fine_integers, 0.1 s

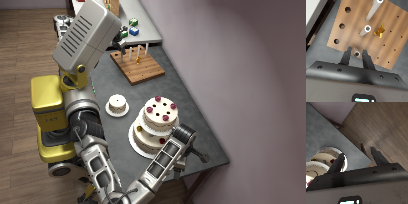R 358 -403 269, 12 -8 -99, -58 -82 -1, 80. L 394 523 125, 32 12 -94, 37 -93 0, 33. Base. Camera 24 -689 1062, 33 58 -74, 93 -35 14
35778,-40329,26925,29504,-9404,2107,7956,39395,52321,12478,-29800,-5674,-5239,3303,0,0,0

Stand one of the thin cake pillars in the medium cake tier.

35773,-40337,26921,29505,-9406,2106,7956,39378,52295,12087,-29806,-5665,-5262,3303,-1,3,-4
